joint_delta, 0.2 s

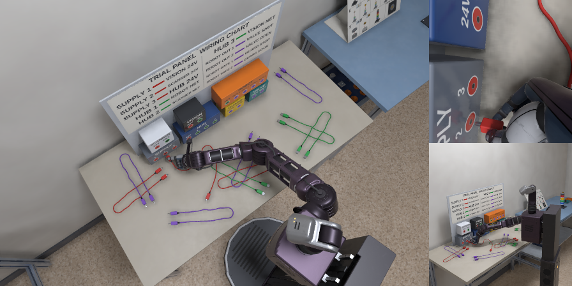R joints 62 18 -72 72 -140 60 16, 666 -7 41, 81 50 -31, -13 -36 -92, 3, tips 13 28 104, 14 50 106, 5 38 53, -8 36 47, -18 35 43. Torso joints 661. Base. Camera 216 213 1322, 25 -29 -92, -78 -63 -1

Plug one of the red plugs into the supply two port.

R507491506481521510495497t501511497i501489496m500500501r500500500l500500500 B500500500
